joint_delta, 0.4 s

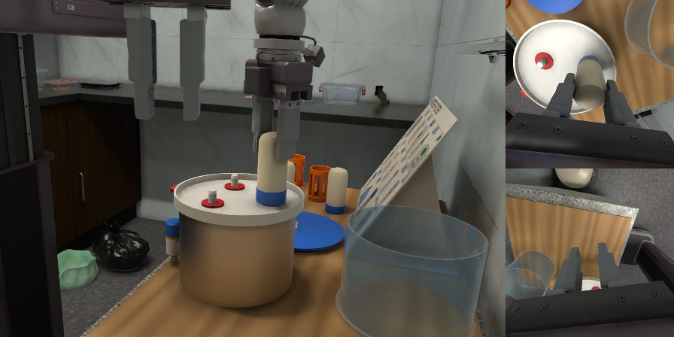R joints 26 37 23 80 0 39 -135, 469 -388 329, 0 -1 -100, -94 -33 0, 26. L joints -33 61 19 59 0 41 -93, 483 -93 233, 0 0 -100, 81 -58 0, 43. Torso joints 932. Base. Camera 636 -704 375, -28 92 -27, 95 30 4

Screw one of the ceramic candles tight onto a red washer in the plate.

R500497501503500499500500 L500490505510499495525495 B500500500
